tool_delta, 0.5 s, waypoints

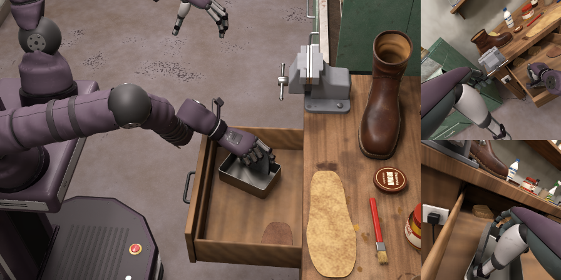R 47 1267 1110, 35 93 9, 84 -27 -48, 65, tips 15 -14 140, 15 98 141, 7 34 79, -9 32 69, -22 32 62. L -101 949 1316, 0 100 0, -99 0 12, 114, tips 15 24 137, 21 -109 141, 4 -109 140, -13 -110 136, -28 -111 118. Camera 1322, -5 73 68, 100 7 0

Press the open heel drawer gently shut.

R487496391502496504501t500500500i500500500m500501501r500500500l500500501 L500500500500500500500
